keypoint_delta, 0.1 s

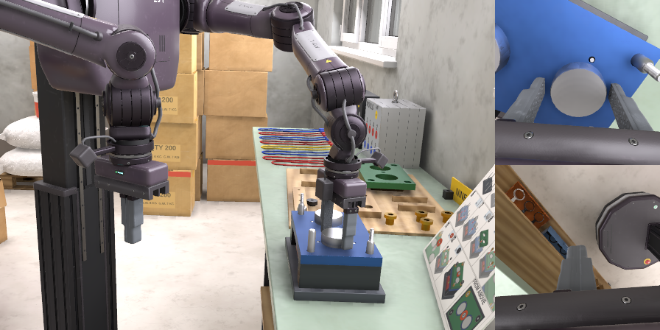R -169 325 778, 0 100 0, -86 0 52, 0. L 187 387 960, 0 100 0, 34 0 -94, 72. Base. Camera 491, 1 26 97, 100 -3 0

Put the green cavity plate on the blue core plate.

R500500500504500497496500502 L499486501 B500500500
